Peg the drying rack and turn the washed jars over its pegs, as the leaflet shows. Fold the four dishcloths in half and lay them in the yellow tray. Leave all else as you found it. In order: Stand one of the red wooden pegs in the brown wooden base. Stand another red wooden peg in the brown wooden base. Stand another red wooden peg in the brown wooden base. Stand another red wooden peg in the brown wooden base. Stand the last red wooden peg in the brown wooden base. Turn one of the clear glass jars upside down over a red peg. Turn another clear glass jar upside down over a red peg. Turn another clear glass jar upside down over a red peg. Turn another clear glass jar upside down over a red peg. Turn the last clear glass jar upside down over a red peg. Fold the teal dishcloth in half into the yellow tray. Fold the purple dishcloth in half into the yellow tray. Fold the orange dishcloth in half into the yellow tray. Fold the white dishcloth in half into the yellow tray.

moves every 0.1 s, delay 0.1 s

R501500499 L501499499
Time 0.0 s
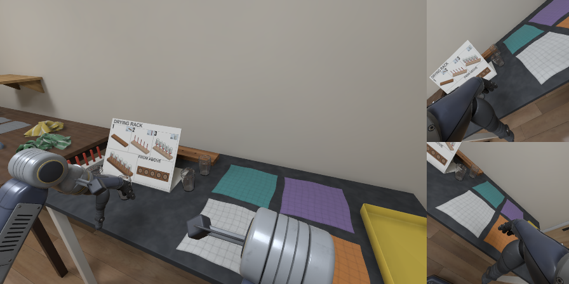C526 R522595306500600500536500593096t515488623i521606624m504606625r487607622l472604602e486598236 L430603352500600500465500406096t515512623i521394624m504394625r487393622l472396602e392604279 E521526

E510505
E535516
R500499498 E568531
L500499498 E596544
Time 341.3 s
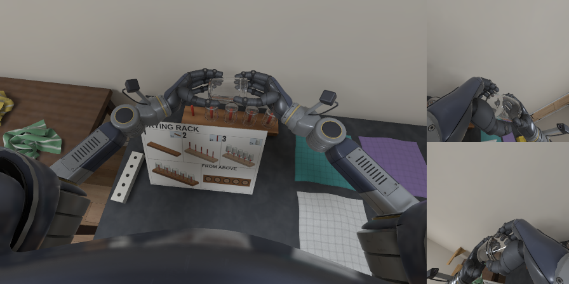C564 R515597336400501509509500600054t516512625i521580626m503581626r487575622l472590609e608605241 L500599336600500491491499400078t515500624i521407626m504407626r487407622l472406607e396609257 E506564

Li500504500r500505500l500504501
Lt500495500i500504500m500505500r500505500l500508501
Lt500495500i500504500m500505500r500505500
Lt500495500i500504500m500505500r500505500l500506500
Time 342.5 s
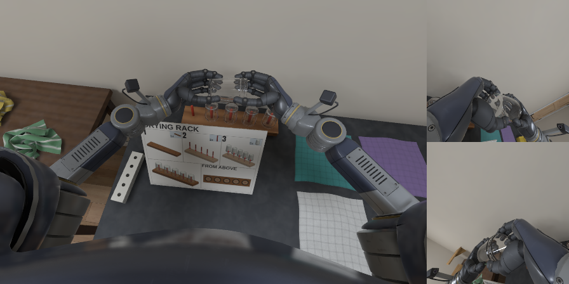C564 R515597336400501509509500600054t514511624i521580626m503582626r487575622l472590609e608605241 L500599336600500491491499400053t515485624i521418626m504416625r487424622l472424609e396609257 E506564

Lt501481497i500511499r500501500
Lt501480497i500513499m500508499r500503500l501501500
Rt502522497r501496499
Lt501481496
Lr501503499l500501500
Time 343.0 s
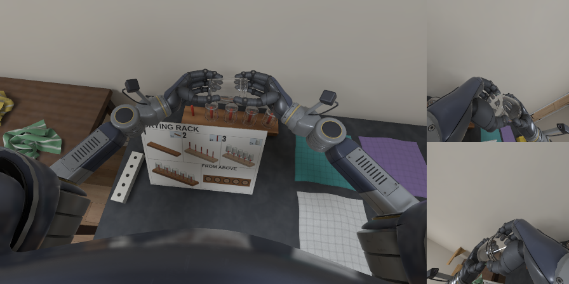C564 R515597336400501509509500600054t514511624i521580626m503582626r487575622l472590609e608605241 L500599336600500491491499400050t515483624i521419626m504417625r487424622l472422609e396609257 E506564

Rt501516498i500492499m501494499r500498500
Rt500506500i500497500m500498500r500499500
Rt500499500i500501500m500501500r500501500l500501500
Rt500498500i500502500m500502500r500502500l500502499
Rt500498500i500504500m500504500r500504500l500504499
Rt500497500i500504500m500505500r500505500l500505498
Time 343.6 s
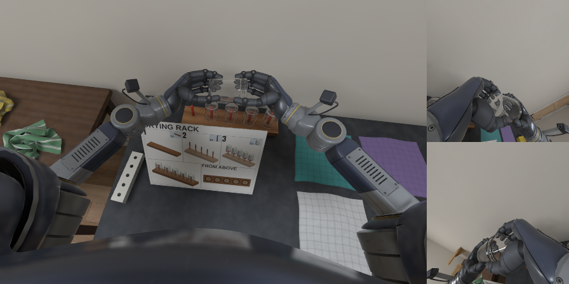C564 R515597336400501509509500600058t515509625i521581626m503583626r487576622l472590609e608605241 L500599336600500491491499400050t516483624i522420626m503418625r488425621l473423609e396609257 E506564

Rt500490500i500512500m500511500r500517500l500508497
Rt500491500l500507497
Rl500503499
Rl500499500
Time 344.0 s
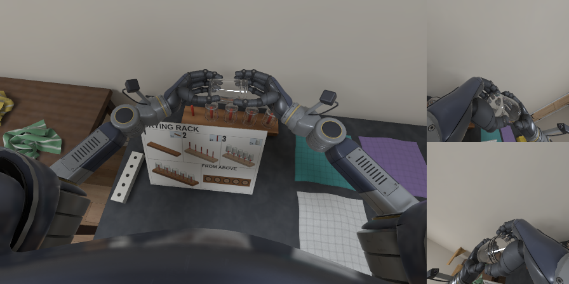C564 R515597336400501509509500600074t515502625i521590626m503591626r487589622l472597606e608605241 L500599336600500491491499400049t516483624i522420626m503418625r488425621l473423609e396609257 E506564

Rl500497501
Rl500498501
Rt500501500l500498501
Rl500499501
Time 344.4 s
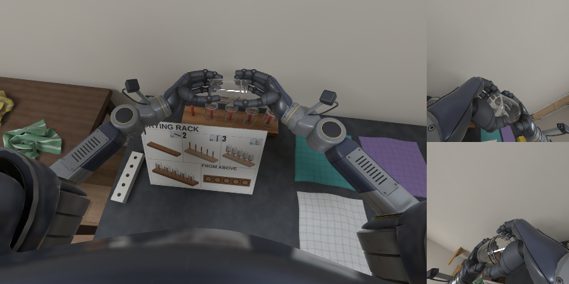C564 R515597336400501509509500600081t515499625i521594626m503595626r487594622l472596606e608605241 L500599336600500491491499400049t516483624i522420626m503418625r488425621l473423609e396609257 E506564

Lt500480496i499512498m501507499r500501500
Rl500501500 L498499499
R504500498 L491498500
R510500498 L484497502501500500500
R515499497 L479498506501500502500
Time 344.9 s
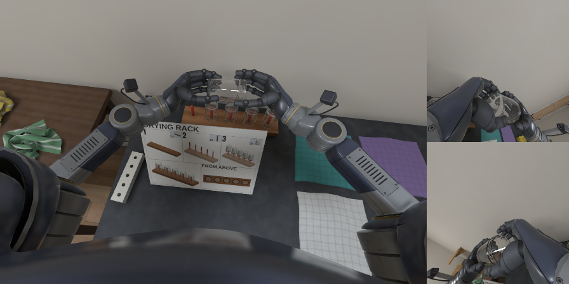C564 R515597336400501509509500600080t515500625i521594626m503595626r487594622l472596607e608605241 L499599336600500491491499400049t515483624i521420625m504418625r487425621l473423609e395609256 E506564

R519499496 L477499510502501504500e492491502
R523499497 L483500510504502508500
R525500497t500503500i500497500m501496500r500496500l500497501e501498486 L490500510506502512500
R524500497t500504500i500496500r500495500e501497488 L492500513507503514500
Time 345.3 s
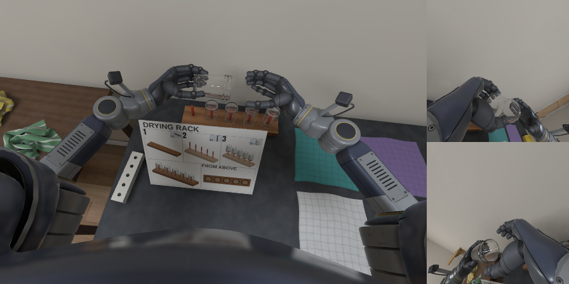C564 R524597335400501509509500600080t515500625i521594626m503595626r487594622l472595607e607606235 L490599341599508489489502401050t515483624i521420625m504418625r487425621l473423609e392605257 E506564

R522499497t500504500i500493500m500492500r500495500l500495502e500498490 L491501515507503515500
R517499497t500504500i500496500m500495500r500495500l500496501e500499493 L491501515507502515500t502480496
R511500497t500508500i500493500m500492500r500492500l499497500e500499496 L491502515507502515500
R506500498t500510500i500496500r500495500l500497500 L491502515507503514500
